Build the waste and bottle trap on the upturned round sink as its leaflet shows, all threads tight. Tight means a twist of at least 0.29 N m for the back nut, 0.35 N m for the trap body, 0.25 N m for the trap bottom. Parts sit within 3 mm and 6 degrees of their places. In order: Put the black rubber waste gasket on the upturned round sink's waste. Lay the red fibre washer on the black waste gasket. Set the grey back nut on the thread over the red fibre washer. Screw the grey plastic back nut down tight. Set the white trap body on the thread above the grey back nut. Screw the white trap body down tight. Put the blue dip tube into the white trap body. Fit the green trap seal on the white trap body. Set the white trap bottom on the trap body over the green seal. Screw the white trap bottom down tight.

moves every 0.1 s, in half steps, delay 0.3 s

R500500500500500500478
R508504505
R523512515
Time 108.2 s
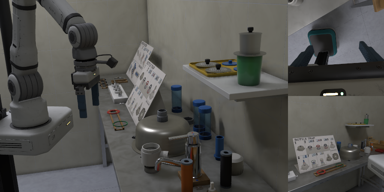C516 R451588519501600499482500402110e394487579

R544524529500500498500
R563536542
R576542551500500496500
R584544557
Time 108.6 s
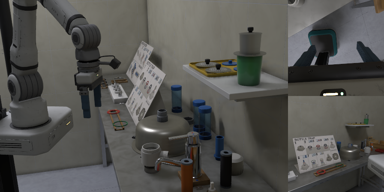C516 R454589521501600499482500402094e395487579

R586544561500500496500
R588544562500500494500
R588546562500500494500
R586548563500500494500
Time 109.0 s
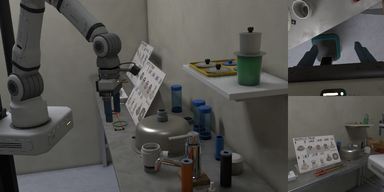C516 R471598532503600499482500402088e404490578

R586552561500500494500
R584556559500500494500
R582562553500500494500
R581568549500500494500
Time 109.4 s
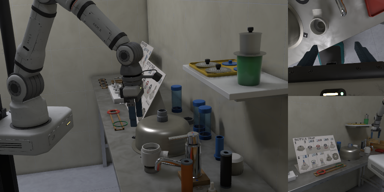C516 R489608544506600499481500402088e416494578

R579574547500500494500
R577576543500500494500
R575578541500500494500
R575580537500500494500
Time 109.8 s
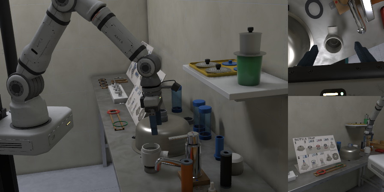C516 R506621555509600498481500402088e431502579

R572580535500500494500
R566576532
R552562525500500496500
R537544518
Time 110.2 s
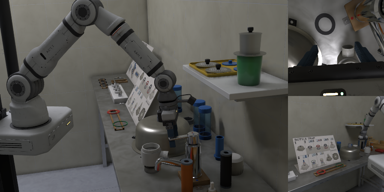C516 R522638564512599498481500402088e447515581

R521522509
R508508503
hold
hold
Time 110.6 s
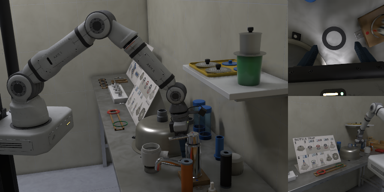C516 R532650569514599497481500402088e457527583

R502514500
R506528502498500500500
R508540503
R508544503500500498500
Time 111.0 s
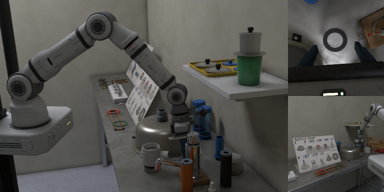C516 R533650569515599498481500402088e458528583

R506540500
R504530498
R502514500
R500504500
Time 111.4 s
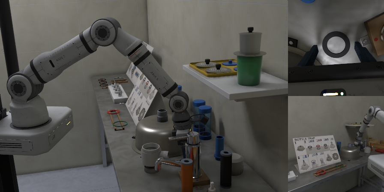C516 R534659569515599497481500402088e461534583

hold
hold
R500500500500500500467
hold
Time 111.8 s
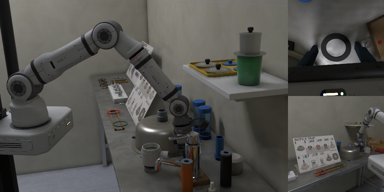C516 R535661569515599497481500402088e463536583

hold
hold
hold
hold
hold
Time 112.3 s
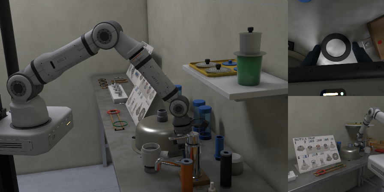C516 R535661569515599497481500402073e463537583

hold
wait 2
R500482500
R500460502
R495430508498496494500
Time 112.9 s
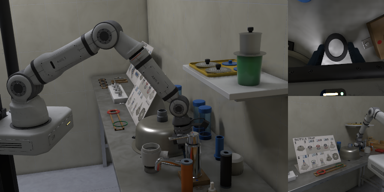C516 R535661569515599497481500402057e463536583

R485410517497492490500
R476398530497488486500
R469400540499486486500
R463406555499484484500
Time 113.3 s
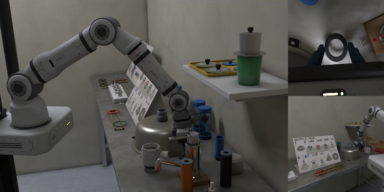C516 R534654570516599497482500402057e460531584

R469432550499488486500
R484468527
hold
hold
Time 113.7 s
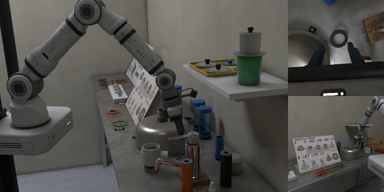C516 R529633578527596497492500400055e446513589

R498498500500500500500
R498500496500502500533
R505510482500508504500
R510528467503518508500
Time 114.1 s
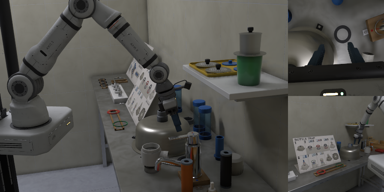C516 R527630581530595498494499400055e443509591

R509550457503532516500
R511568461503544520500
R517578479505548522500
R520574499505542518500
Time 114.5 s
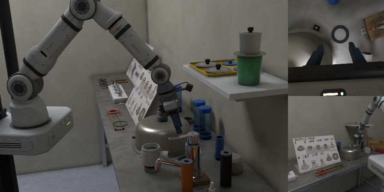C516 R527632578528596497488500401065e445511589

R521554509505528512500
R517530509502516506500
R508512505
hold
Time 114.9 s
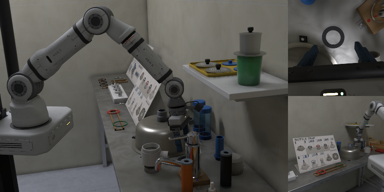C516 R531647573512599494458500409088e456525587

hold
hold
hold
R500512498
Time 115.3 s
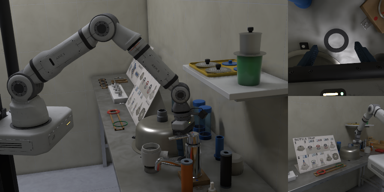C516 R533651575509599495451500413088e460530587

R502524498502500500500
R502538498
R502542498
R502536498
R502526498
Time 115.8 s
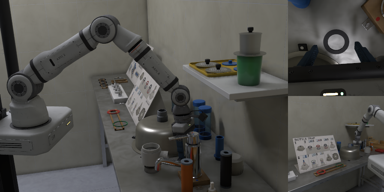C516 R533654574509599495451500413088e461532587

R502514498
hold
hold
hold
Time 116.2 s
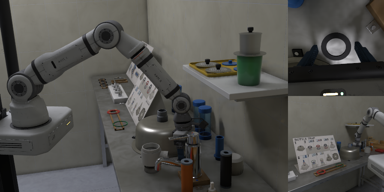C516 R534661574509600496451500413088e464537586

R500498500500500500467
hold
hold
R498500500
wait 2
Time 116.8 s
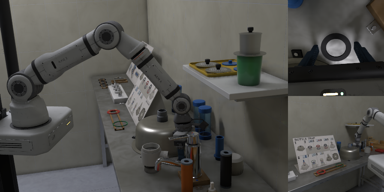C516 R534661574509600496451500413080e464537586

hold
hold
hold
hold
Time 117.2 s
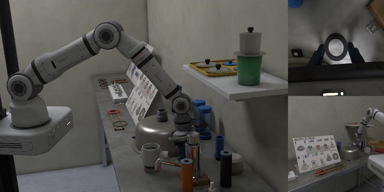C516 R533661574509599496451500413057e464537586

R500482500
R498460500500498500500
R486432499498494496500
R472412498495490492500
R458400505495486488500
R451400515493482486500
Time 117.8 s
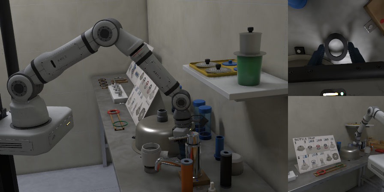C516 R533656574509599496452500412056e462535586

R452404535493480484500
R457408555493480482500
R465420572495480482500
R472430586495480482500
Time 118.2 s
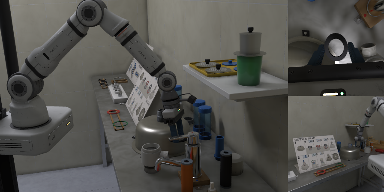C516 R524636576519598492462500407056e450516589

R480444597497480484500
R483452603497482484500
R483464603497484486500
R480474595499486488500
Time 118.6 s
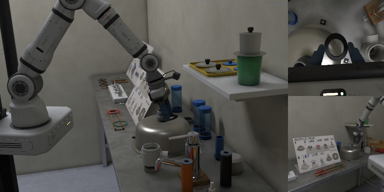C516 R518620592533594492476500403056e433501597

R485484573499490492500
R489492549500494496500
R494498524
R497500508
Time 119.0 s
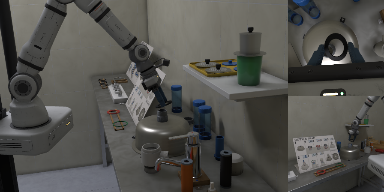C516 R514613612543590495487500401056e424496605

hold
hold
R498512502
R496524504502500498500
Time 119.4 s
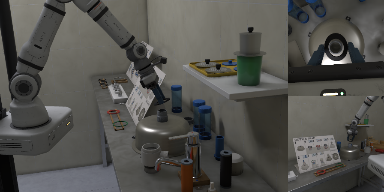C516 R513612617544590495489500401056e422495608

R496530504
R496528504
R496524502
R498520502
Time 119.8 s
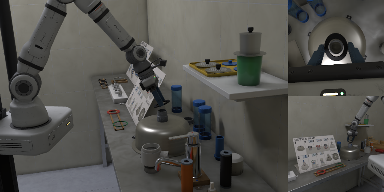C516 R512616618544590496489501401056e423496608

R500516500
R498514500
hold
R500504500
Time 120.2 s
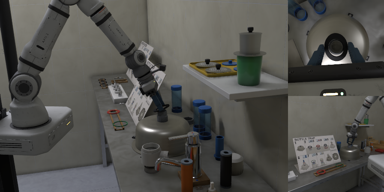C516 R512620618544590496489501401056e426497609

hold
hold
hold
hold
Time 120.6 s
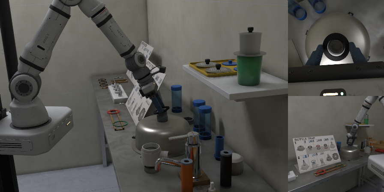C516 R512622618544590496489501401063e428498609

hold
hold
R502502498499500510500
R502506498499500522500
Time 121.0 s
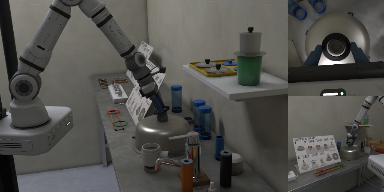C516 R512622618544590496489501401069e428498609

R502508500500500530500
R502508502502500532500
R502512502504500530500
R502516502504498526500
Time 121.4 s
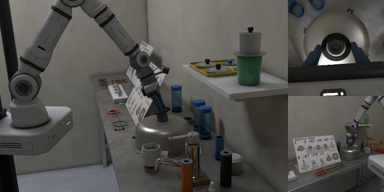C516 R512623618535593496489500401071e429499609

R502524500503498516500
R500530500500500506500
R498530498
R498524500
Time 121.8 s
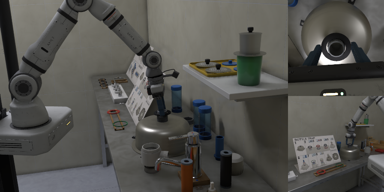C516 R513626618516599498490500401072e436504609

R500520500
R500518500
R500512500
hold
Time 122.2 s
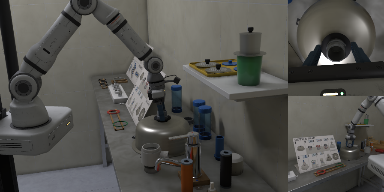C516 R513631618515599498489499401072e440507609

hold
R500498500500500500515
hold
hold
R500494500
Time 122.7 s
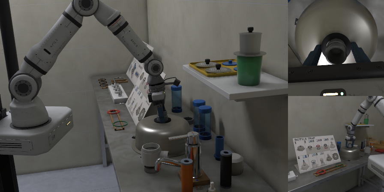C516 R513634618515599498489500401072e441508609

R500484500
R500468500
R500448500
R500432500
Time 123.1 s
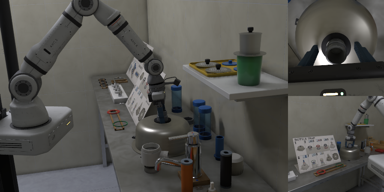C516 R513633618515599498489500401087e441508609

R498424500
R500428500
R500444500
R500464500
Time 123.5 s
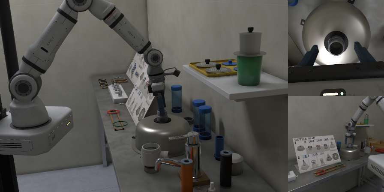C516 R513621618515599498489500401087e436504608

R500482500
hold
hold
hold
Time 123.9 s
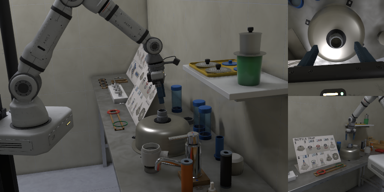C516 R513611618515599498489500401087e430499608

hold
B506500505
B515500514
B525501526
R502502502 B534501537
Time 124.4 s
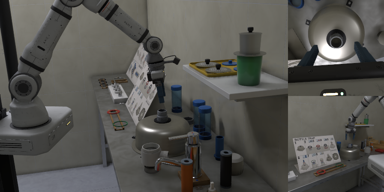C516 R513611618515599498489500401087e429499607

B540502547
R502500502 B543503552
B543504552
B539504547
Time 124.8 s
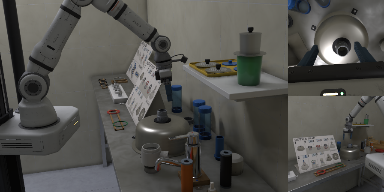C516 R523610624515599499494500400087e438499608

B531506538
B521507523
B510509502
R499500496
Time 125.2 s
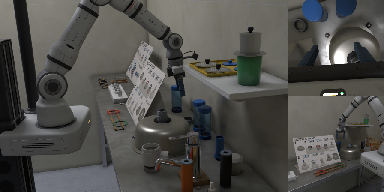C516 R536611640515599501507500400087e454499614

hold
hold
hold
R498498500
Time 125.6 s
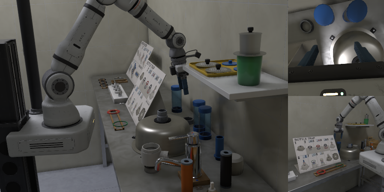C516 R538611644515599501510500401087e459499617

hold
hold
hold
R484498498 B500500500
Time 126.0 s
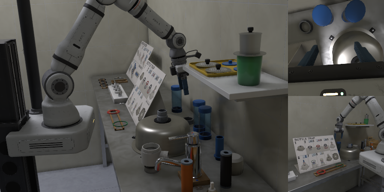C516 R539611643515599501510500400087e459499616

R462494497
R437490499500498502500
R417488504
R401488514
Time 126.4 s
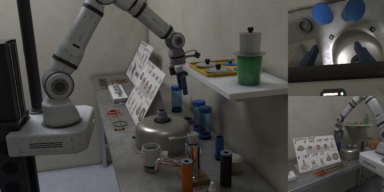C516 R537610643515599501510500400087e458499616

R397488526499498504500
R400490538
R402494549499498504500
R407500560499498504500
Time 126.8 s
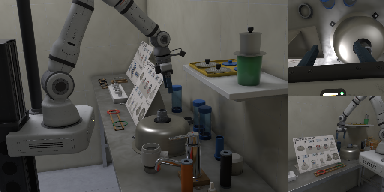C516 R519608645514599501511500401087e447493615

R412502568501498506500
R419506575501498506500
R424510578499498506500
R430516583499498506500
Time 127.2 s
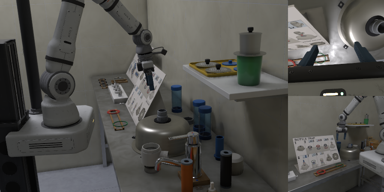C516 R499607656512599501512499401087e435489615

R435520588
R439524590501498504500
R441528591501496506500
R445536591
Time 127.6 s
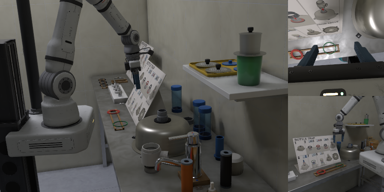C516 R483610673508600500514499401087e431489621

R447542591499498504500
R449546590499498504500
R452550586501496504500
R454556582501496504500
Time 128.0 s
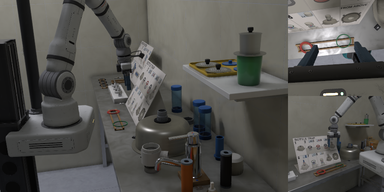C516 R471616692506600501515500401087e432493633

R454564580501498504500
R453570574499498504500
R454574568499498504500
R458574557
